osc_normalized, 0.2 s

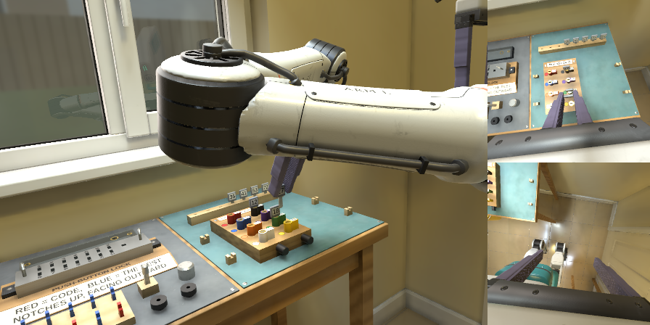R 304 -205 1145, 0 0 -100, 0 -100 0, 128. L 465 230 973, 47 0 -88, 1 -100 0, 23. Base. Camera -37 627 1174, 83 -52 -22, -55 -83 -9

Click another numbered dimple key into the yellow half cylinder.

[0.000, 0.000, 0.000, 0.000, 0.000, 0.000, -1.00, -0.062, -0.006, -0.088, 0.000, 0.000, 0.000, 1.00, 0.000, 0.000, 0.000]
